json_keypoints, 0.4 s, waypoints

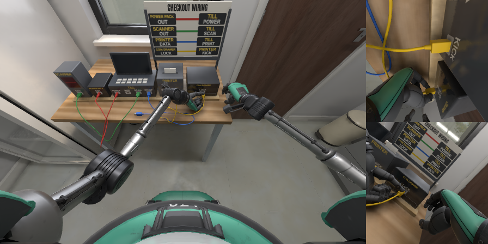R 575 -212 880, 49 9 -87, 85 15 50, 31, tips 15 24 125, 21 69 125, 4 70 125, -12 70 121, -28 71 109. L 614 -103 851, 59 -81 -5, 10 1 100, 2, tips 14 -35 125, 16 -59 126, 7 -44 67, -10 -42 59, -22 -40 54. Base. Head 0 49. Camera 122 0 1304, 58 0 -82, 0 -100 0
{"right": {"points": [516.0, -222.5, 983.9, 553.6, -216.0, 867.4, 596.7, -208.5, 892.7], "thumb": [15.0, 23.9, 124.6], "index": [20.6, 69.3, 125.4], "middle": [3.7, 69.7, 125.5], "ring": [-12.3, 69.9, 121.4], "little": [-27.6, 71.5, 109.4]}, "left": {"points": [543.9, -6.3, 856.7, 615.4, -103.1, 861.5, 613.3, -103.3, 839.5], "thumb": [14.5, -34.6, 124.6], "index": [15.6, -59.4, 125.8], "middle": [6.5, -44.3, 66.8], "ring": [-10.2, -42.0, 59.0], "little": [-21.7, -40.3, 53.8]}, "base": [0.0, 0.0, 0.000], "head": [-0.001, 0.849]}

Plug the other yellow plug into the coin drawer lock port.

{"right": {"points": [516.2, -222.5, 983.8, 553.7, -216.0, 867.2, 597.0, -208.5, 892.6], "thumb": [15.1, 23.8, 124.6], "index": [20.5, 69.8, 125.4], "ring": [-12.2, 69.3, 121.3], "little": [-27.6, 71.7, 109.4]}, "left": {"points": [547.2, -6.3, 856.5, 618.7, -103.1, 860.5, 616.7, -103.3, 840.1], "thumb": [16.2, -46.1, 121.2], "index": [17.6, -47.3, 121.6], "middle": [6.5, -44.3, 63.7], "ring": [-10.2, -43.0, 56.9], "little": [-21.7, -41.3, 51.8]}, "head": [-0.003, 0.848]}
